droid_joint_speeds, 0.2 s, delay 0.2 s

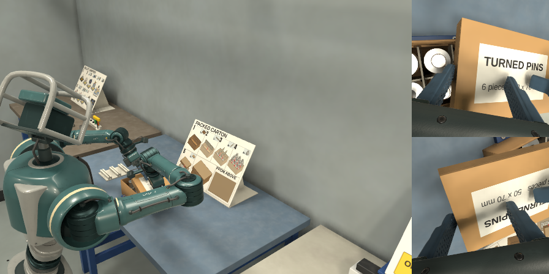R joints 93 15 -94 103 -103 68 -80, 444 69 140, 26 30 -92, 11 93 34, 71. L joints 67 63 -66 116 -96 67 35, 467 195 139, 31 -41 -86, -32 -89 32, 71. Torso joints 438. Base. Camera -222 -1098 958, 57 72 -40, 79 -62 1

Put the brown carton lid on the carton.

[-0.09, -0.30, -0.01, -0.37, 0.04, -0.08, -0.25, 0.37, -0.14, 0.27, 0.02, 0.01, 0.01, -0.19, -0.04, 0.37, 0.000, 0.000, 0.000, 0.00]
